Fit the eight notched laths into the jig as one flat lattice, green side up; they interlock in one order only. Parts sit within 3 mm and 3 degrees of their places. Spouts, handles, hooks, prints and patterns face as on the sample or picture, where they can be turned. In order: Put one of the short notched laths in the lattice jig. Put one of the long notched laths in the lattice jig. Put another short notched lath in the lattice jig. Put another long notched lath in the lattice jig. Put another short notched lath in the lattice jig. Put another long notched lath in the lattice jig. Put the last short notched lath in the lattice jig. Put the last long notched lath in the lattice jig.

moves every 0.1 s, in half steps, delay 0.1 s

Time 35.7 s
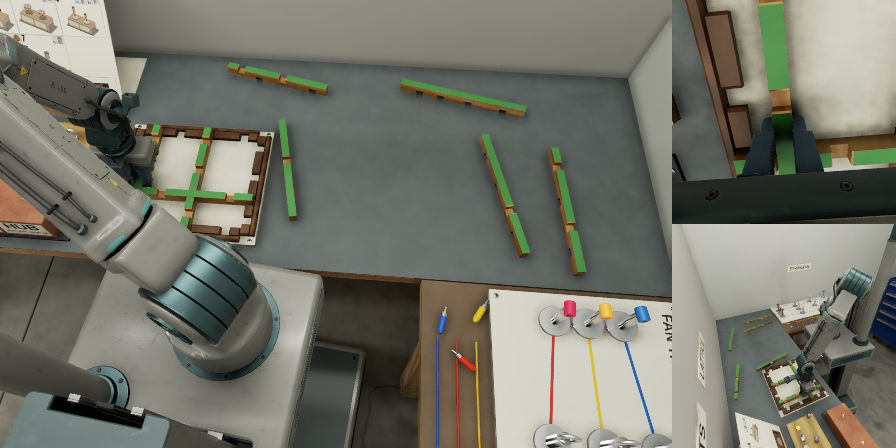C563 R393729386501600500600499491023e390593342

hold
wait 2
R500488500
R502474499
R509452500
R525436502
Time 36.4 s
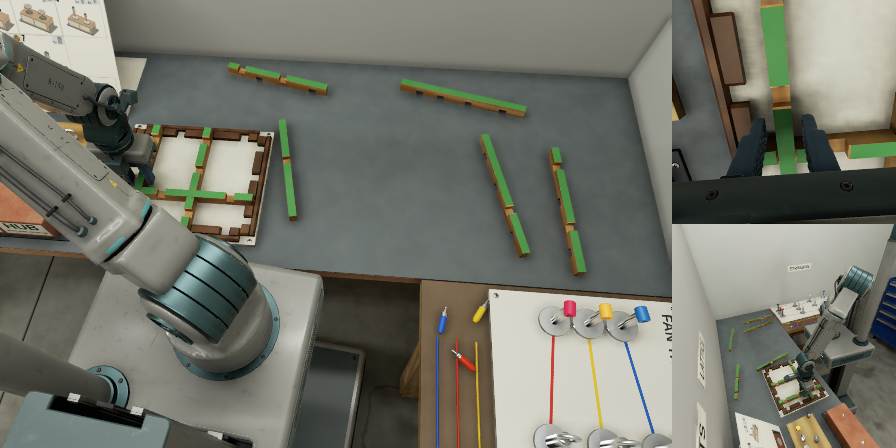C563 R393725385501600500600499491031e391592341

R562436506e540454478
R600448508
R625468510
R636482510500498500500
R639494508
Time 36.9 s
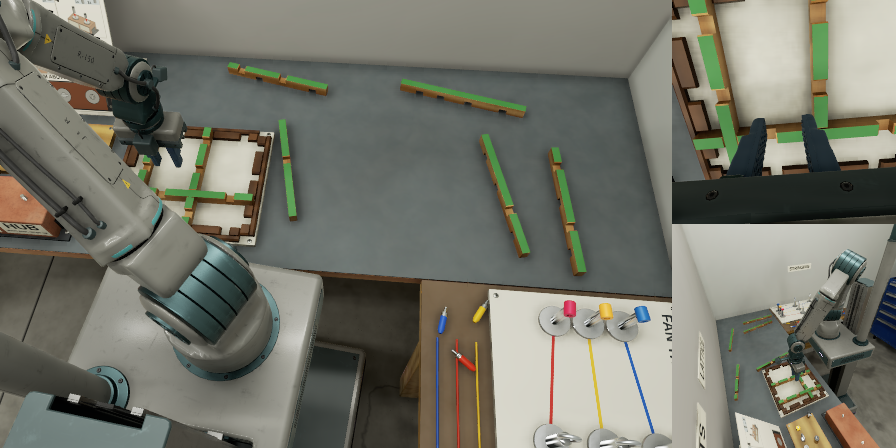C563 R414713387500600500600500491031e403581338

R638498506e570488543
R638500505501498497500e568494544
R639502502e571496543
R641500501e578498542
R640500499e579502539
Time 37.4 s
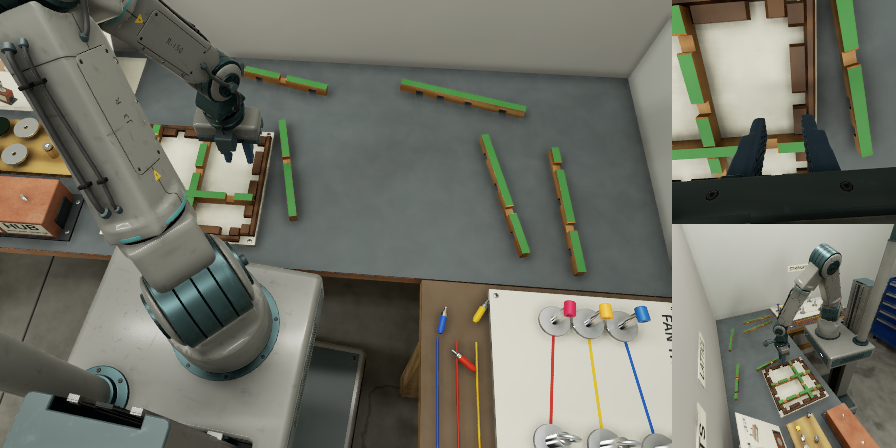C563 R449712388500600500600500493031e422577350

R639500497500498500500e580506537
R638500496
R640500495
R639500493499498498500
R638500491
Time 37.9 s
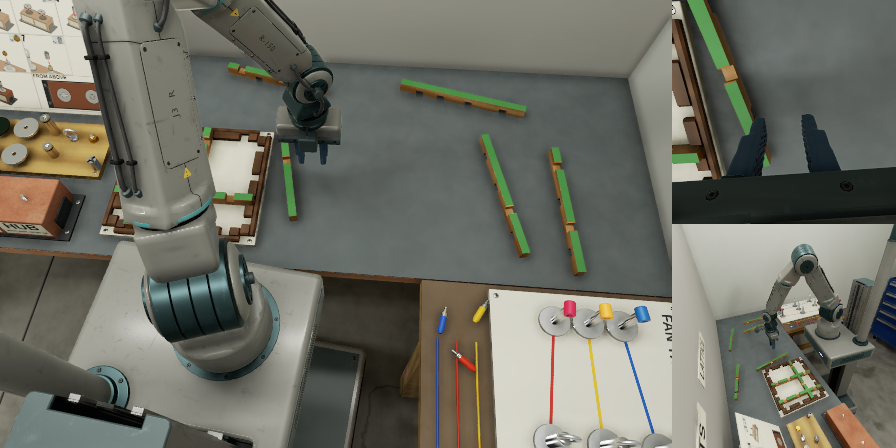C563 R487712387500600500600500494031e447580360

R637500489e577522525
R639498487e578526522
R638500485500498500500e579528520
R637500483e583530514
R636500481499498498500e582534512
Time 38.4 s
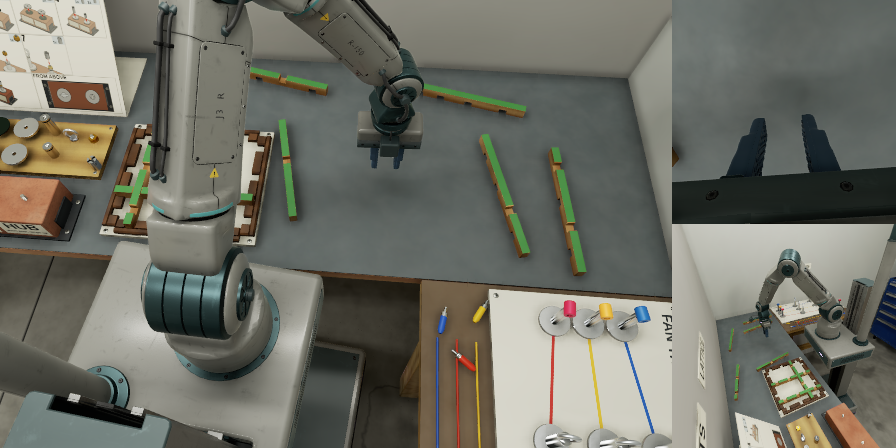C563 R518712384500600500600500495031e464585365

R638498480e583536509
R637498479501498497500e586540506
R636500477e586544501
R635500475500498500500e586548497
R635500473e588554492
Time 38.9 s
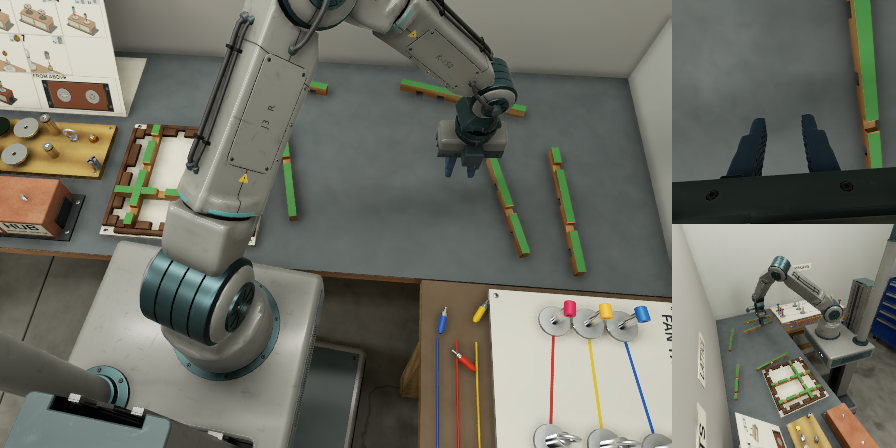C563 R553712379500600500600500497031e485595367

R634500471e589556484
R633500469e589560478
R631500470501498497500e589566474
R625506471e585570469
R612512472e581574466
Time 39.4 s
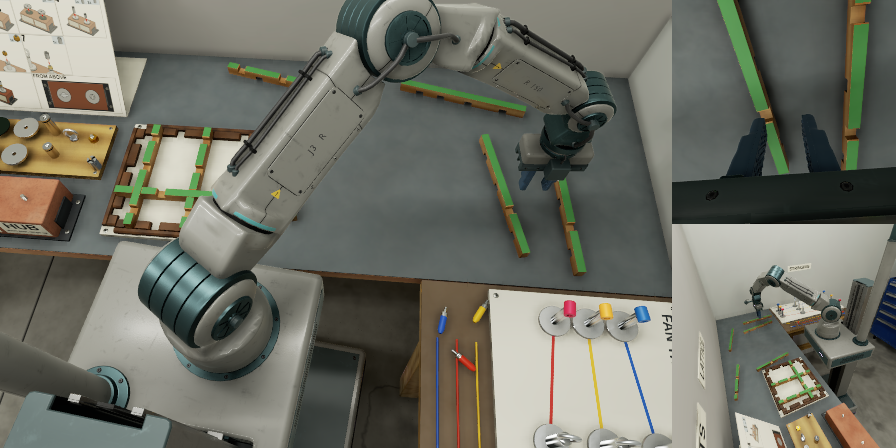C563 R587713372500600500600500498031e508610362

R590518475
R569522483
R542522490
R520520496500500500500
R506512499
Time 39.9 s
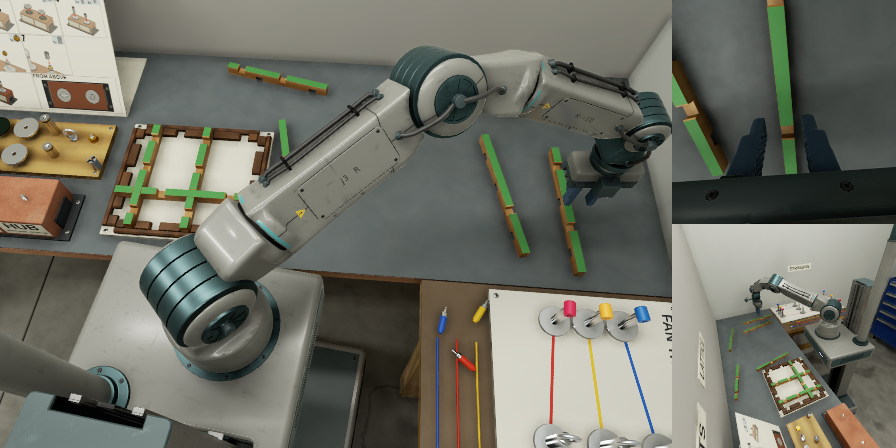C563 R605718367500600500600500498031e524626355

hold
hold
hold
hold
R499512503
R497526503
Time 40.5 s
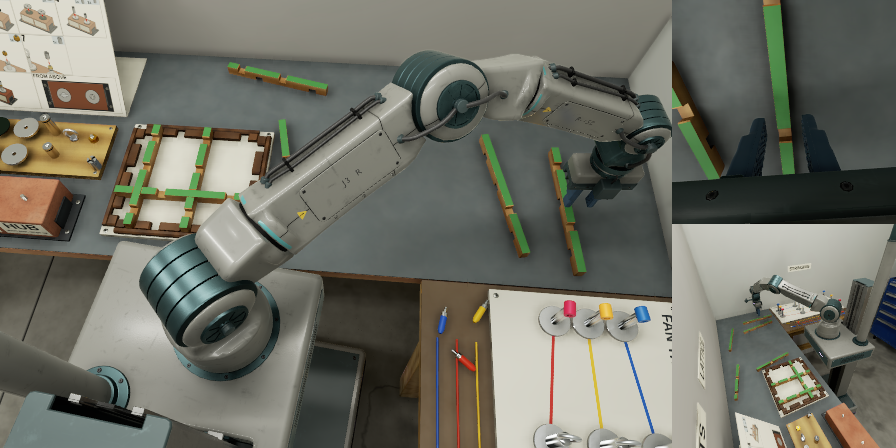C563 R606719367500600500600500498031e525627354

R497542503
R498546501
R498540501
R500530500
R500516500
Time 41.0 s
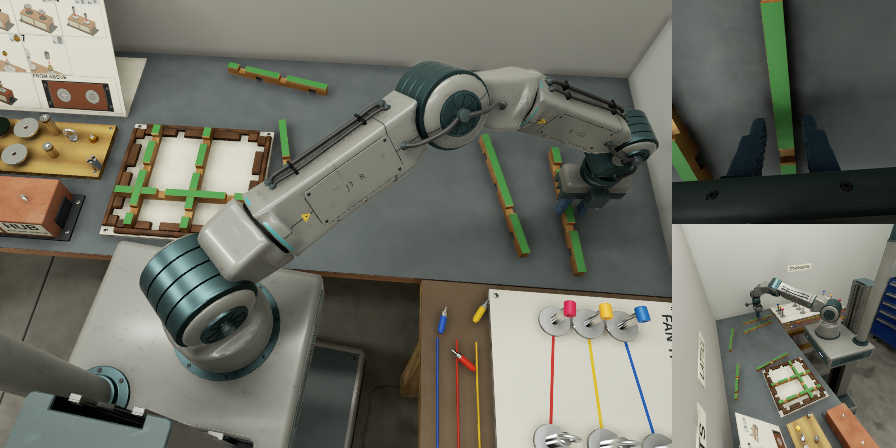C563 R605728368500600500600500498031e526632355

R500506500
hold
hold
R500500500502500499469
hold
R500498500500500500500
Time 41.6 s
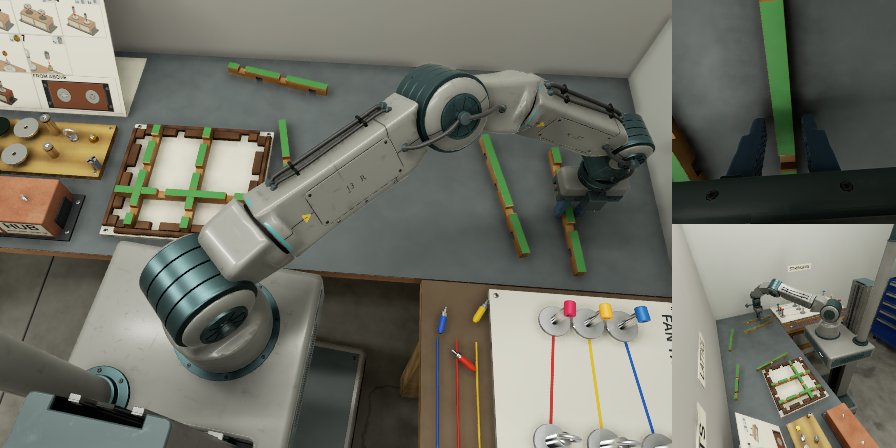C563 R605730368500600500600500498029e526633355

hold
R500500500
hold
R499494498
R500482500
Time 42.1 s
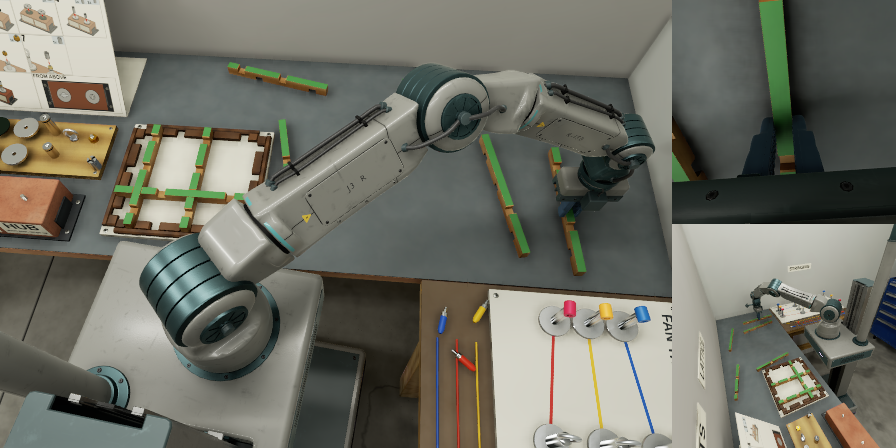C563 R605730368500600500600500498014e526633355

R496462502
R490442502
R464434507500502500500e462436519
R426438515500508500500e435416536
R390456527500516500500e413408545
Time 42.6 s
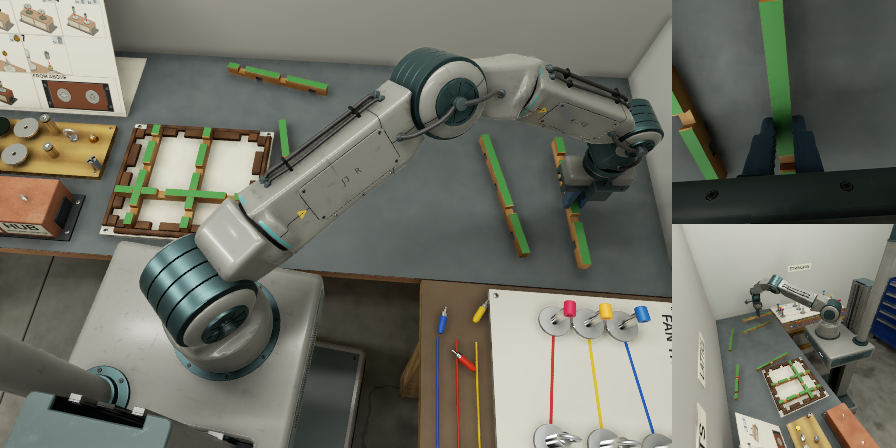C563 R603720368500600500600500498014e523625356

R372476528500524500500e405416542
R368490528499530503500e405430538
R368498528499534503500e408442534
R369500530499536503500e406450531
R369500530500536500500e407456526
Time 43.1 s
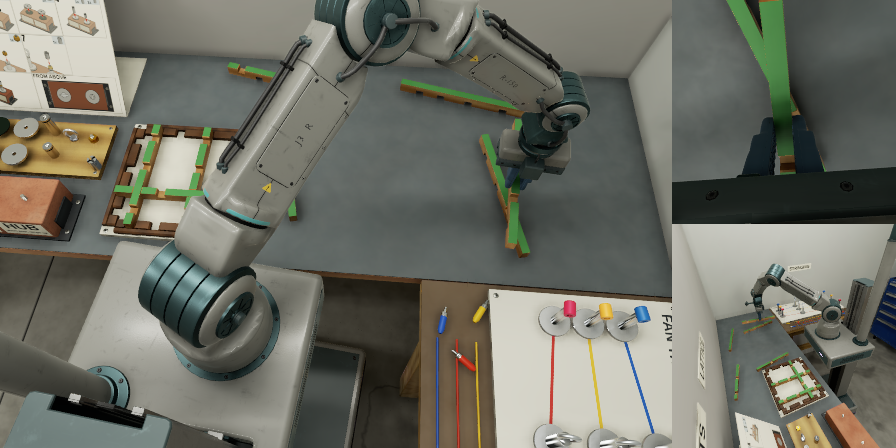C563 R572713375501600500597500477014e500605366

R371500529500536500500e406460520
R371500529501536502500e404464516
R371500529501536502500
R369500530499534503500
R369498530499534503500
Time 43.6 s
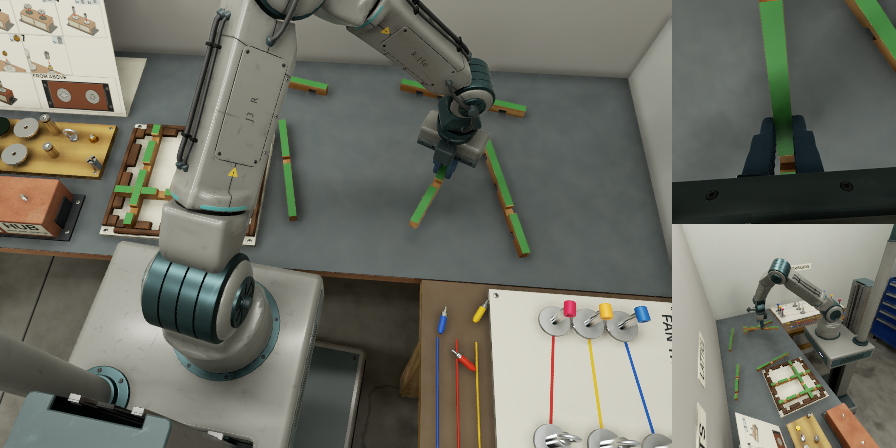C563 R539713382501600500585500447014e475595371

R369500530500536500500e400478501
R371500529500536500500e399482499
R371500529501536502500e399486494
R371500529501536502500
R371500529501536502500
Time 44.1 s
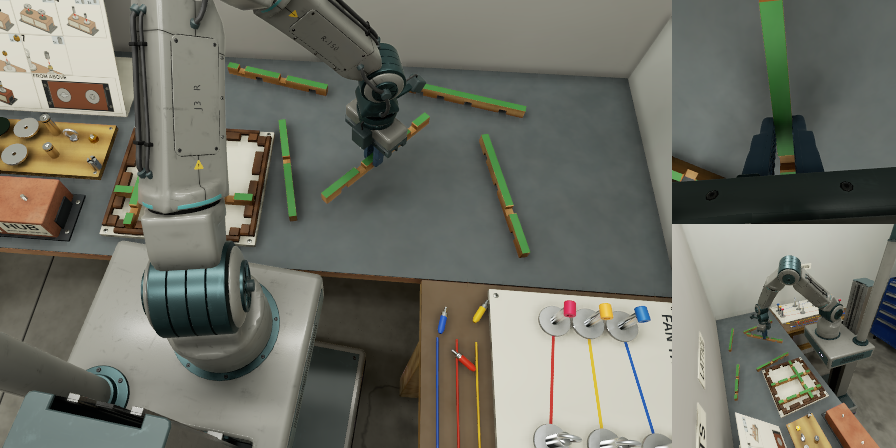C563 R506713389501600500564500424014e450589370

R368500528498536501500
R368500528498536501500e397502476
R370500527501536502500e397506471
R369498530501536502500
R371498529500536500500
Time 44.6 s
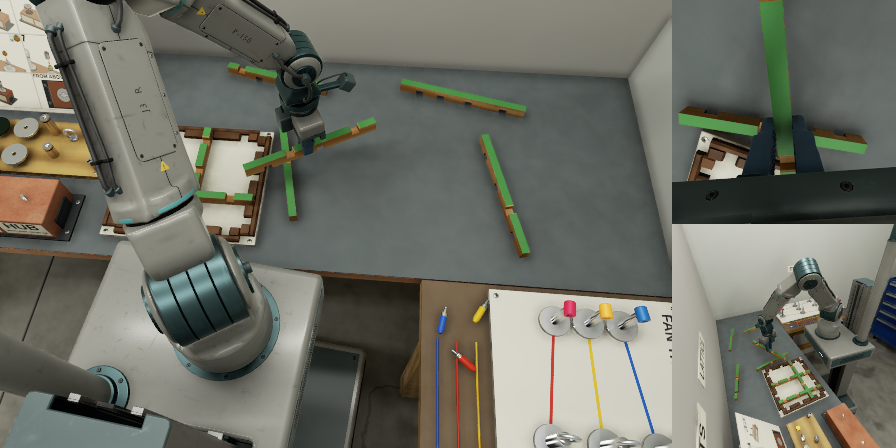C563 R473713396500600500537500407014e424588365

R371500529500536500500
R370500527501536502500e411520458
R370500527501536502500
R374502527500532500500
R382506526500526500500
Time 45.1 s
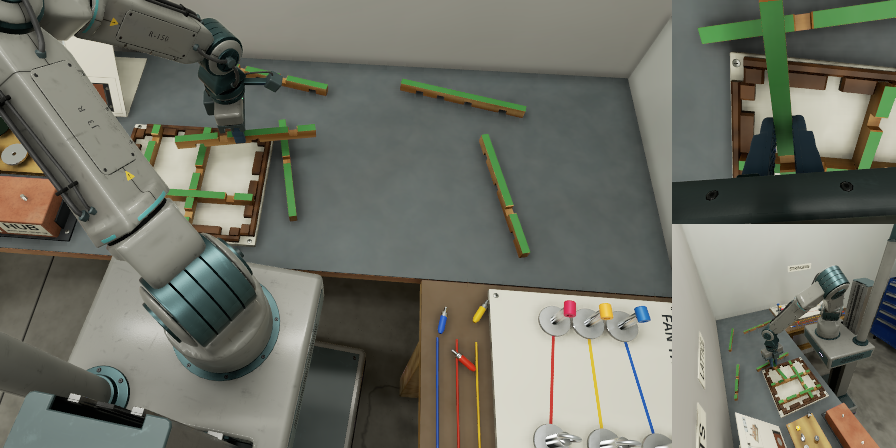C563 R441713404500600500507500400014e401593354

R398512521501518502500e445532474
R418518517501510502500
R444522512500506500500
R468522507
R488516503
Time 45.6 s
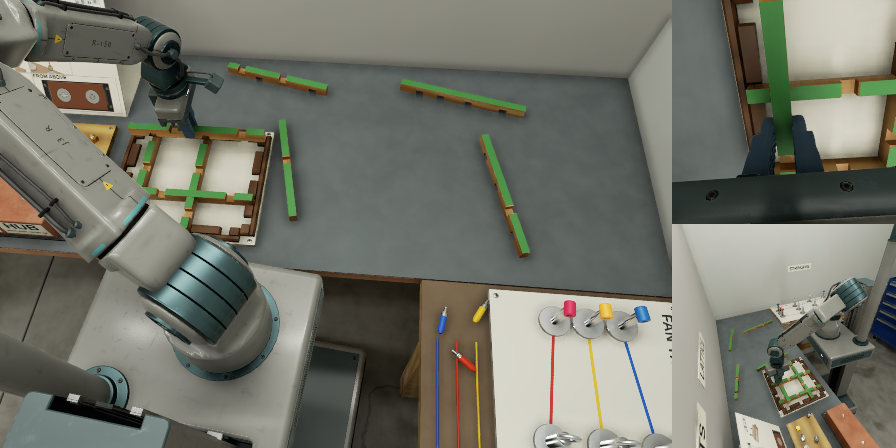C563 R417716409501600500492500400014e387600348

hold
hold
hold
hold
R501500502
R501504502
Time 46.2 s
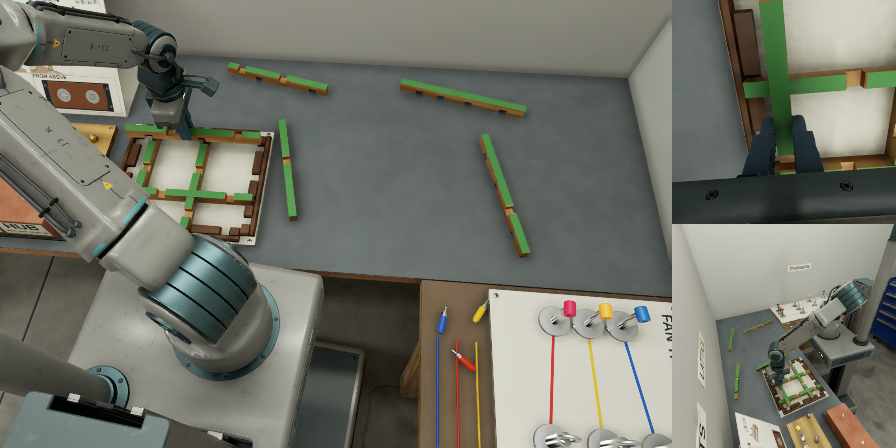C563 R415719409501600500492500400014e387602349

R503508503
R503510503
R503512503
R500512500
R500512500
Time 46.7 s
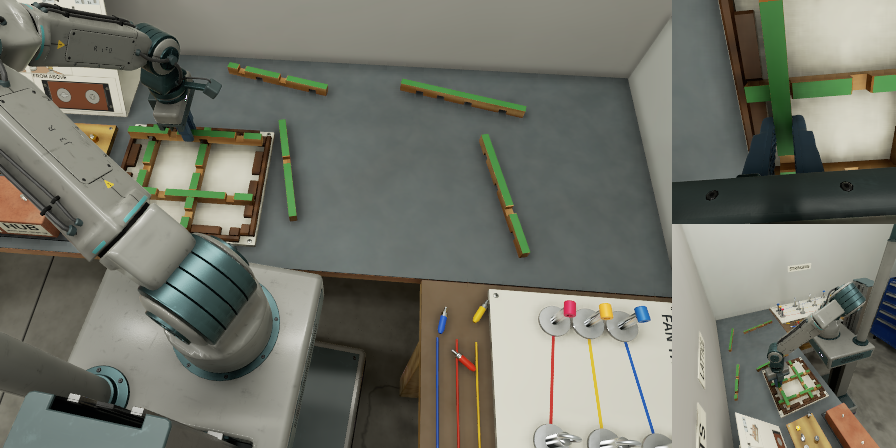C563 R416721410501600500492500400014e387604351

R500512500
R500512500
R500512500
R500510500
R500512500
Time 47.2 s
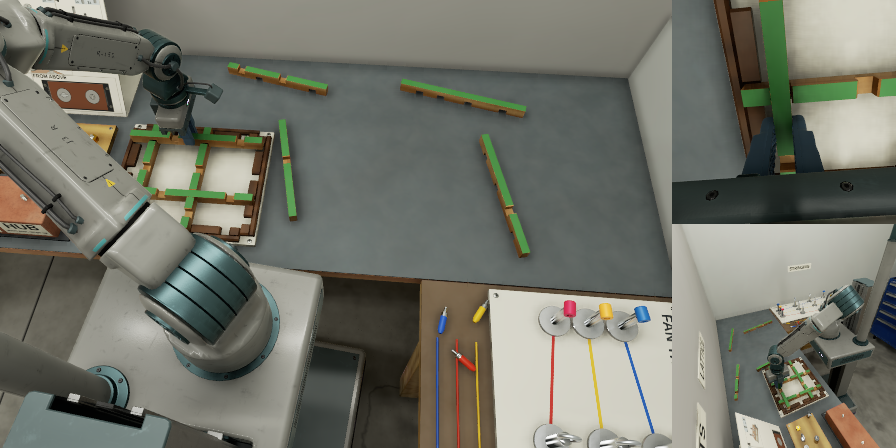C563 R416724410501600500492500400014e387605352

R500512500
R500512500500500500500
hold
R500502500
hold
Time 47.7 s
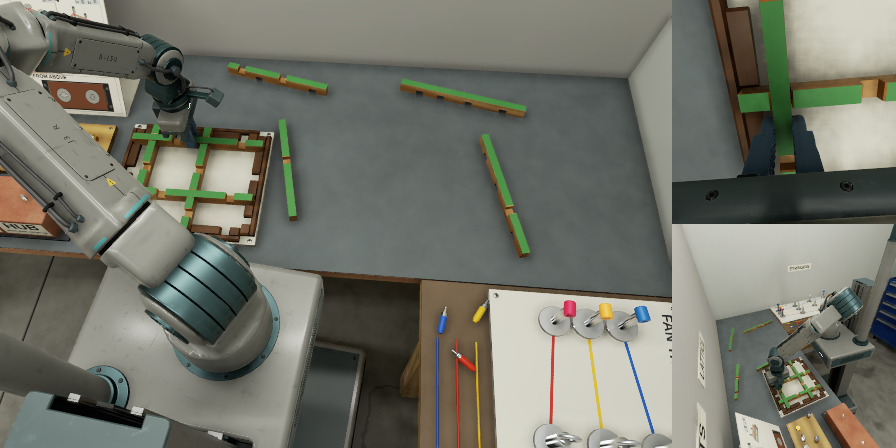C563 R416727410501600500491500400014e386607353

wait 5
R500500500500500500517
hold
hold
hold
R502488499
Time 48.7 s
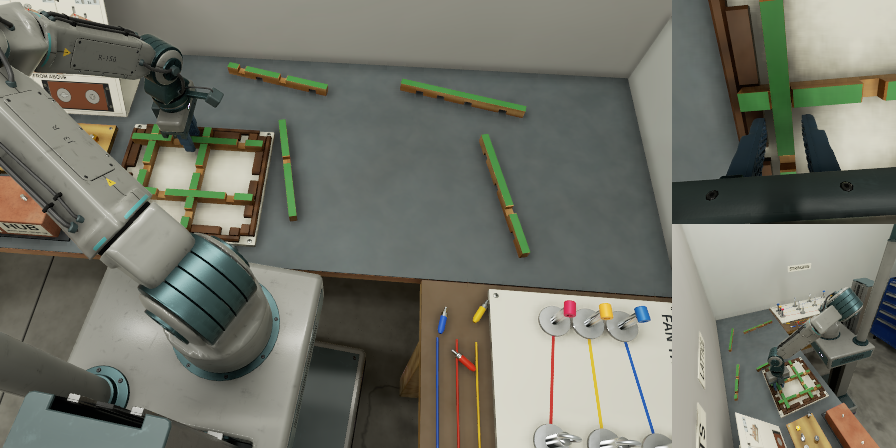C563 R416727410501600500491500400031e386607353

R503476501
R509456509
R519446524500502500500
R544450555500506500500
R567468582500510500500e533518555
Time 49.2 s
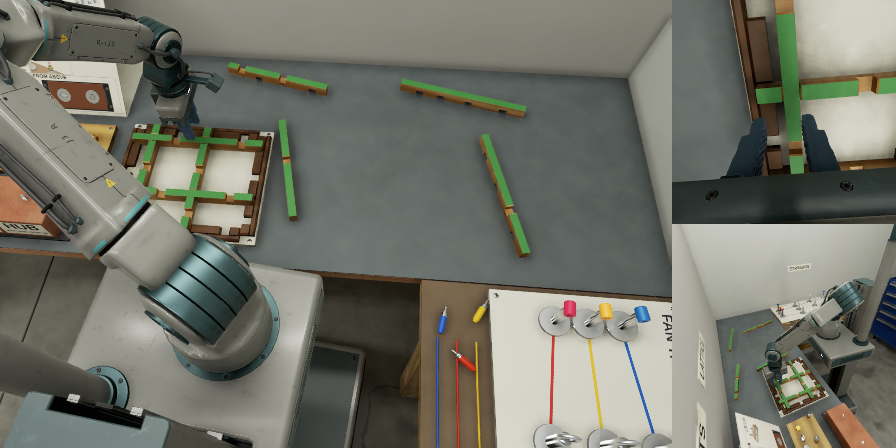C563 R418717413501600500490500400031e388603352

R581484600500514500500e540538576
R583492603500516500500e547546582
R583496603500516500500e556550582
R583502603500514500500e562554580
R578508597500514500500e566556574
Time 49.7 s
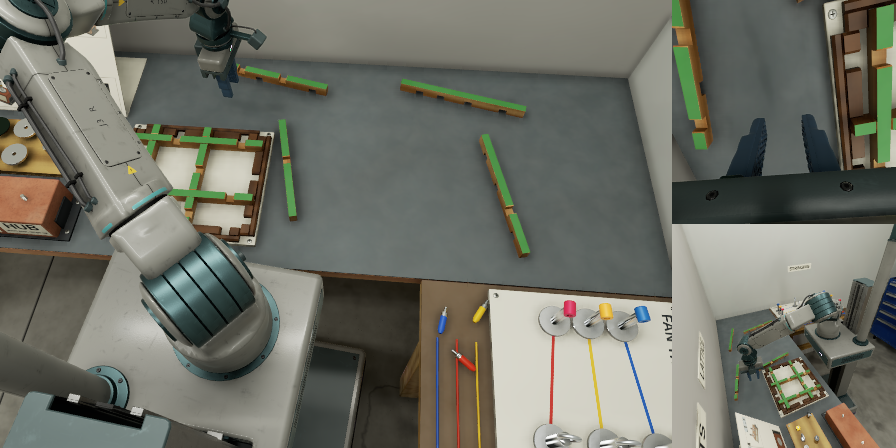C563 R438714438501600499478500402031e399611369

R571512587501512502500e563556564
R558516571503510501500
R543522553
R524524533
R511520515
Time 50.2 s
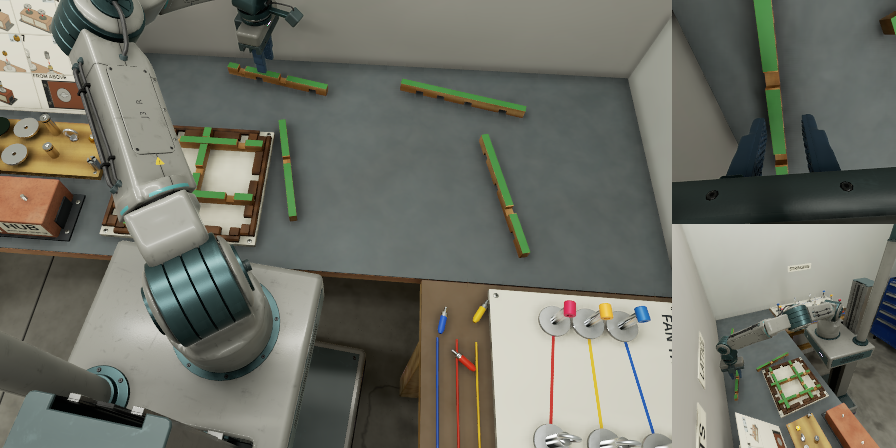C563 R453718456500600500470500405031e414625384

R504510505
R501504502
hold
hold
hold
R500512500500502500500
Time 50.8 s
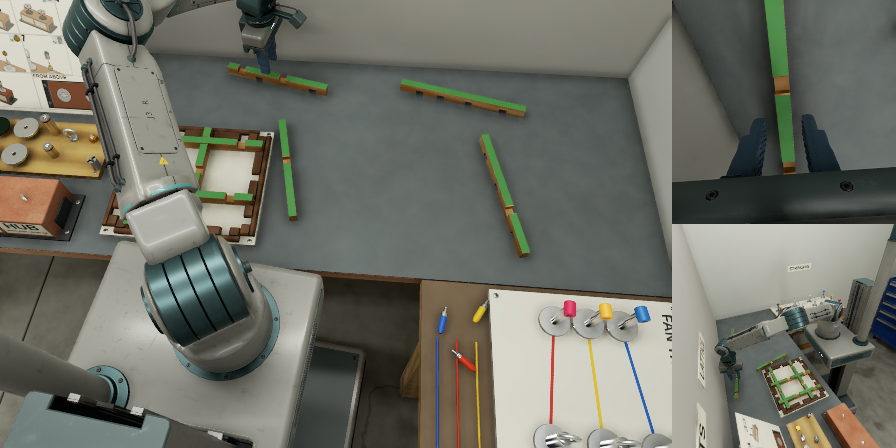C563 R454721458500600500470500404031e416627386

R500526500
R502540499
R500544500
R501542497
R500532500
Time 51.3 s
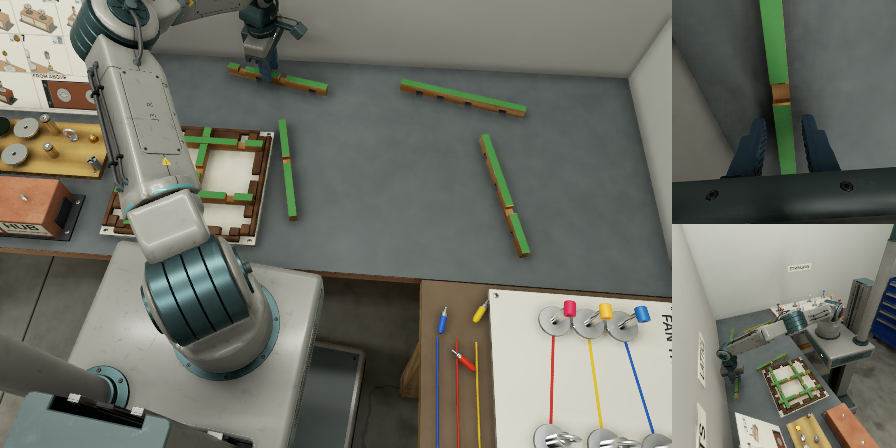C563 R454729458500600500470500405031e416631388

R500516500
R500506500
hold
hold
R500500500498500501469
hold
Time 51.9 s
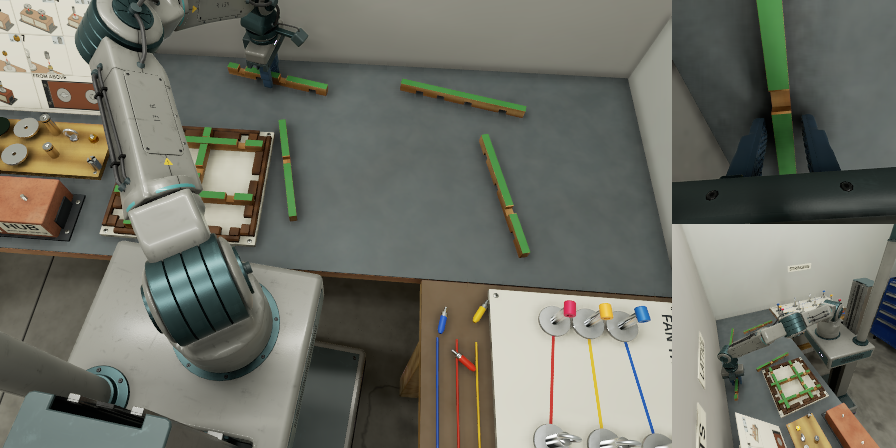C563 R454732458500600500470500405031e417633388

hold
hold
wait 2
R500494500
R500484500
R501464497
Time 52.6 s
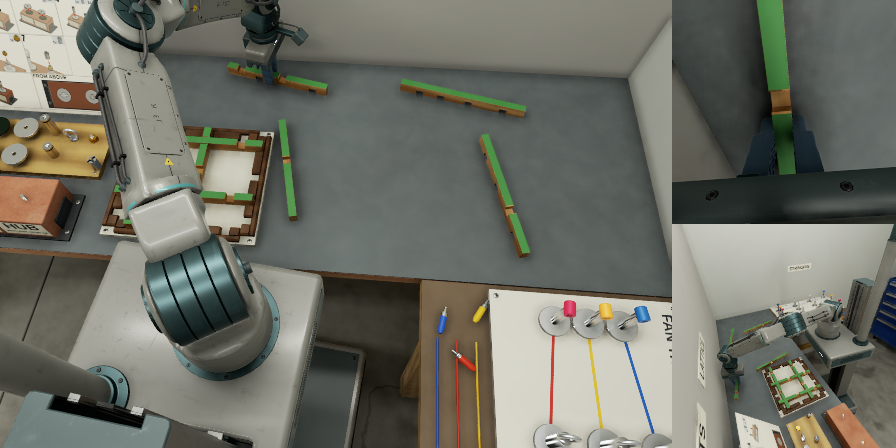C563 R454731458500600499470499405014e417634388

R499444492e486466484
R496434471500488500500
R489440441500472500500
R485456417500454500500
R483474411500444500500
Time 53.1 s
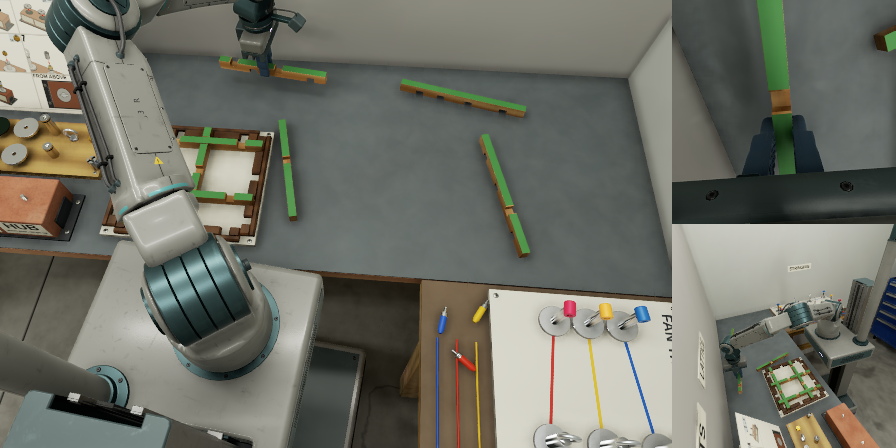C563 R452718450500600500482500402014e413622383

R483488413499438498500e479434452
R485494417497436499500e485442456
R484498415498436501500e494442457
R484498415498436501500
R486500414500436500500
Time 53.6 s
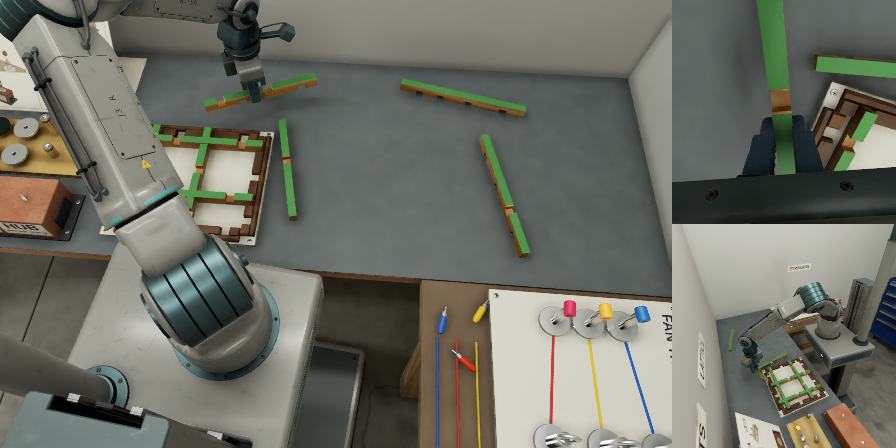C563 R448715428500600500536500407014e409605371

R484498415500436500500
R484500415498436501500
R485500417498436501500
R485500417500436500500e520454461
R484500415500436500500
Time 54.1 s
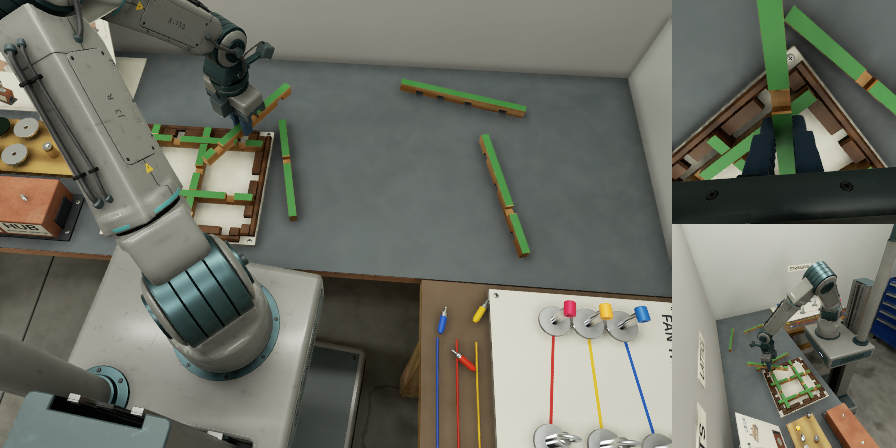C563 R444715407500600499580500440014e413590361

R485504417499438498500
R486508423499442498500
R486512430500452500500
R488516438498466501500
R492520453498480501500
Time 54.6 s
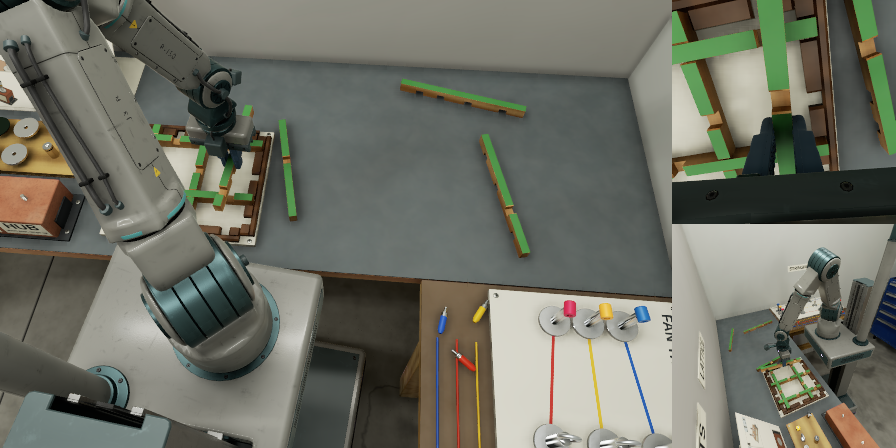C563 R440717387501600500599499485014e420580352

R495520474
R497514488
R500506496500500500500
hold
R500500500
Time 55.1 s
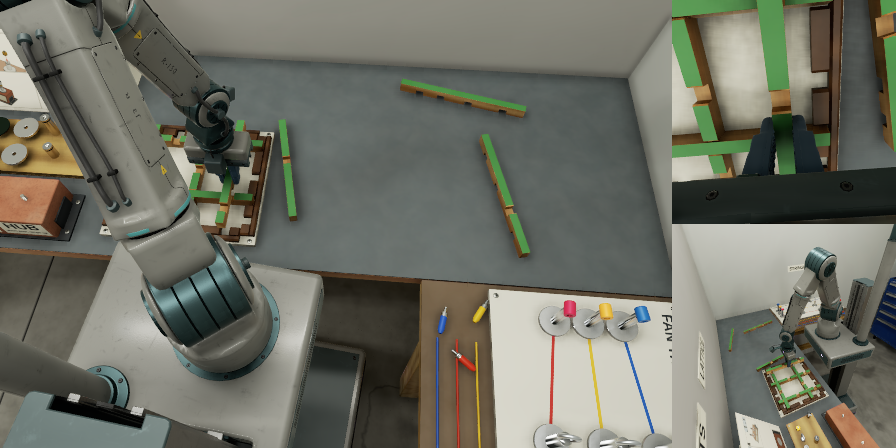C563 R440720381501600499600499491014e423580354

hold
R500502500
R500504500
R500508500
R498512501
R500514500
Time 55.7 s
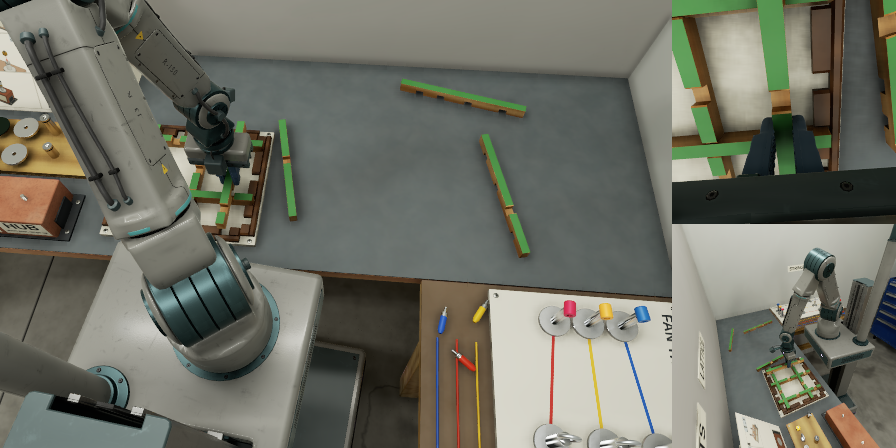C563 R440722381501600499600499491014e423580354

R500512500503500501500
R500510500
R500510500
R500512500
R500512500
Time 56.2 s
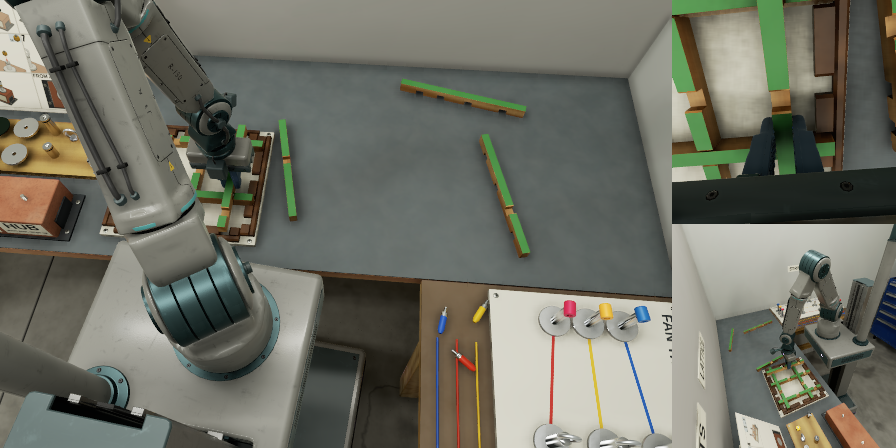C563 R439725381500600500600500491014e426582358

R500512500
R500512500
R500512500
R500512500
R500508500
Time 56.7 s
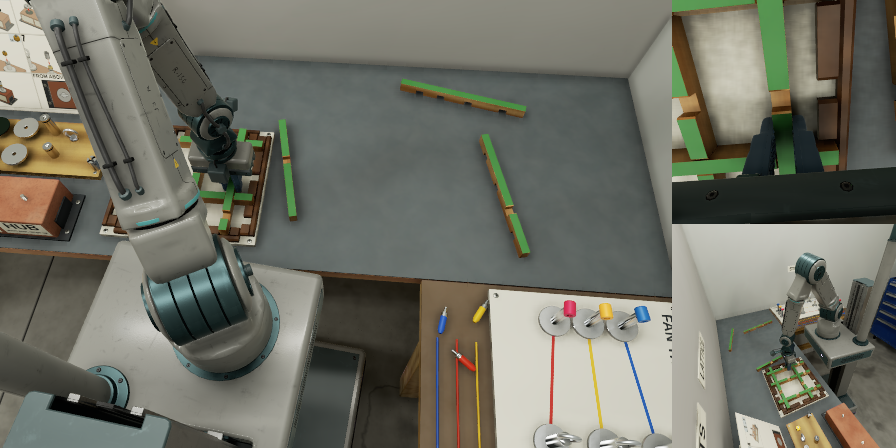C563 R439728381500600500600500491014e428584361

hold
R498502501500500500500
hold
hold
R500500500
hold
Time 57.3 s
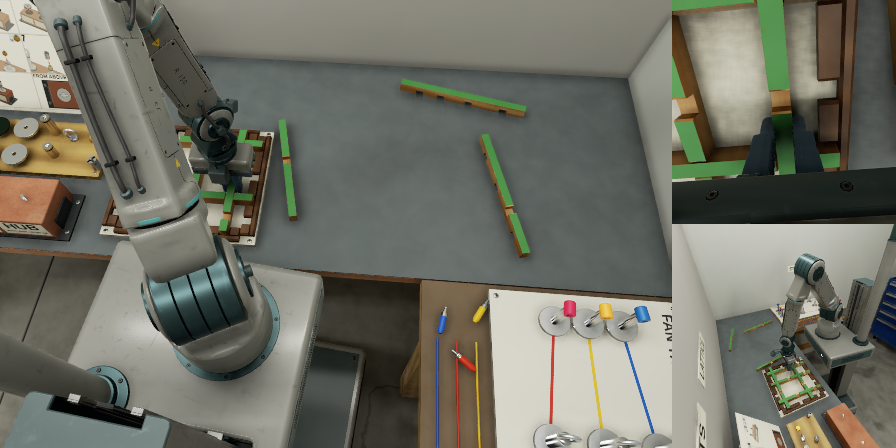C563 R439729381501600500600499491014e429584362

hold
hold
R500500500500500500517
hold
hold
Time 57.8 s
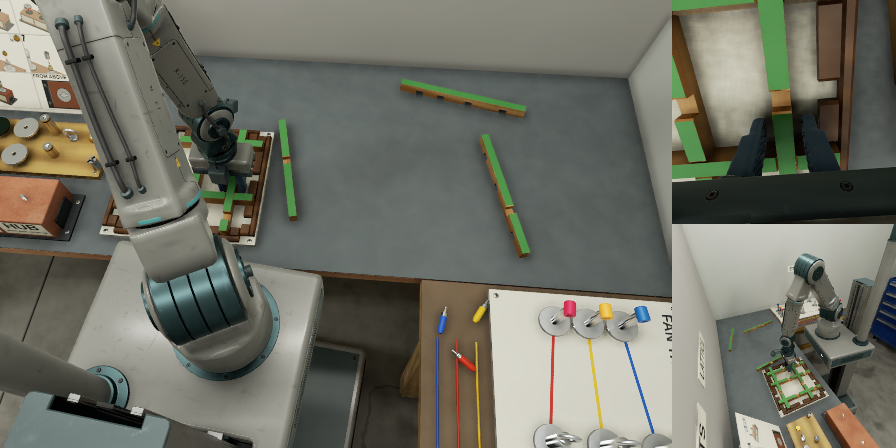C563 R439729381500600500600500491031e429584362

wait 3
R500490500
R501476502
R507454501
R519438504
R555436511
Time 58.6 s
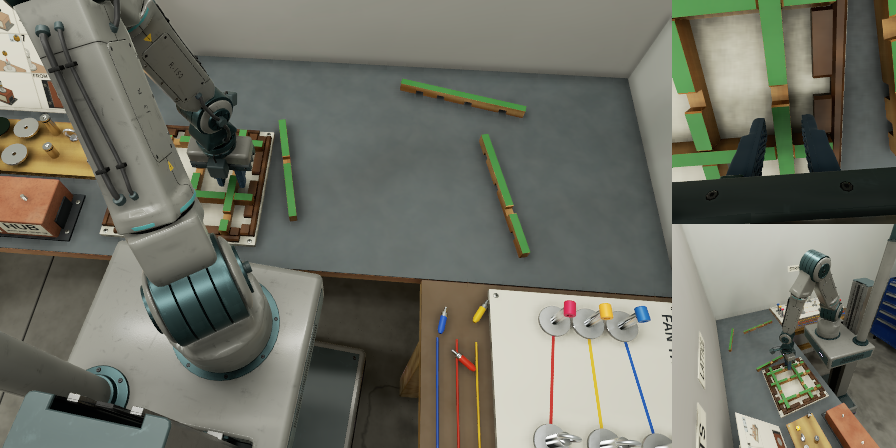C563 R440722382500600500600500491031e426581357

R591446519500498500500
R620466523500496500500
R629482524499494498500e559502524
R632494520499492498500e561512534
R632498516499492498500e566516536
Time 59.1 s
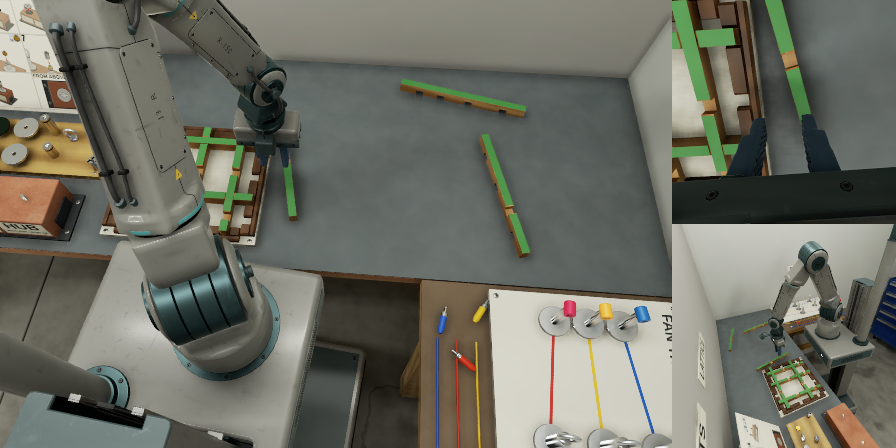C563 R465712387500600500600500494031e436576353

R634500511500492500500e574518533
R635500508500492500500
R633500504500492500500
R632500503500494500500
R632500496501494497500
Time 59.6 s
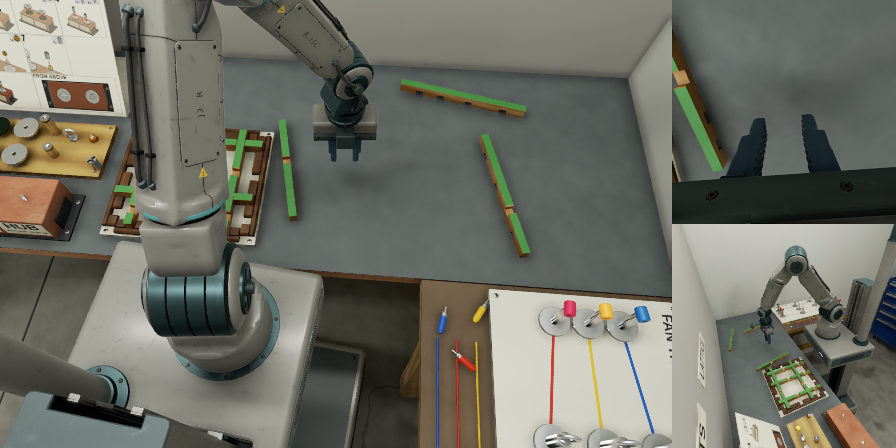C563 R499712389499600499600501501031e454581362

R632500492501492497500e575528517
R631500490500492500500e575532515
R632500487500492500500e579534511
R632500481500494500500e580534504
R630500477501494497500e581536499
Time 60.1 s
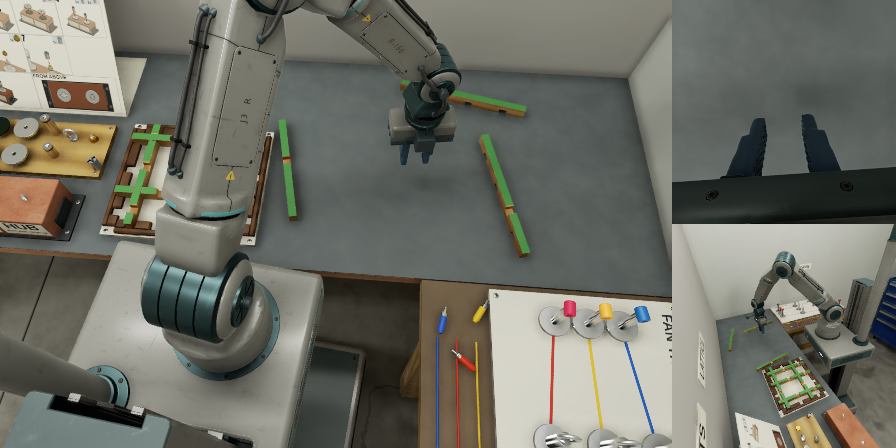C563 R532712387499600499600501508031e474588365

R628502474499494498500e582540497
R628502472500492500500e582542492
R620506471500494500500
R609512469502496499500
R585518475
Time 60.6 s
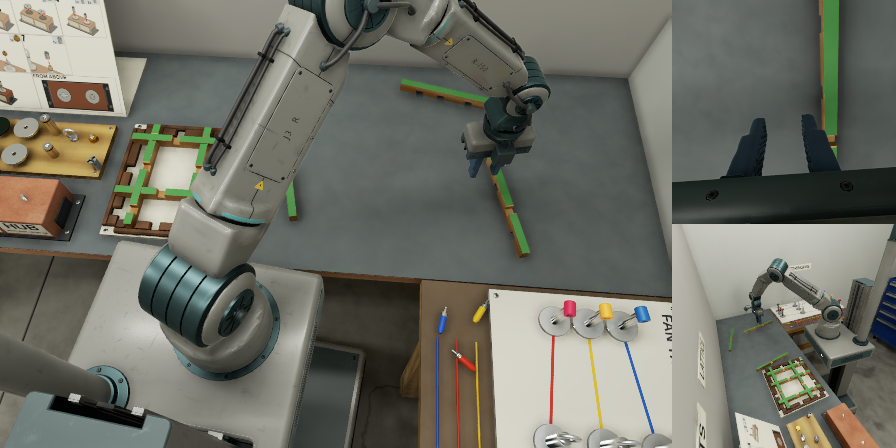C563 R564714380499600499599501513031e495599364

R565522480501498497500
R537522490
R517520495
R505512498500500500500
hold
